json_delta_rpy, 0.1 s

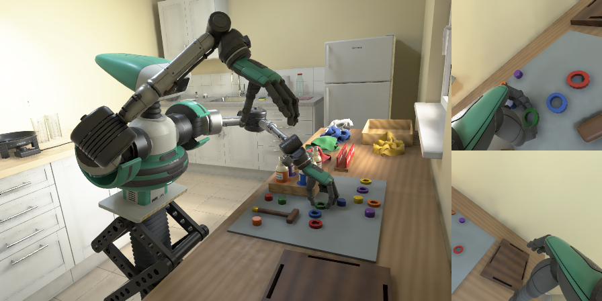R 534 -141 380, -1 0 -100, 100 0 -1, 96, tips 15 -12 123, 21 106 124, 4 106 125, -13 107 122, -28 104 102. L 578 201 23, 0 -1 -100, -100 -1 0, 33, tips 15 -21 124, 24 -69 126, 6 -70 125, -10 -40 64, -21 -39 58. Base. Camera 789 -793 509, -48 84 -27, 88 47 -8

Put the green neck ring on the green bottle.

{"left": {"position": {"x": 0.0, "y": 0.0, "z": 10.9}, "grip": 0.19, "index": {"index_x": 0.2, "index_y": 1.5, "index_z": -0.7}, "middle": {"middle_x": 0.0, "middle_y": 3.5, "middle_z": -1.2}, "ring": {"ring_x": 0.0, "ring_y": 0.0, "ring_z": -1.3}}}
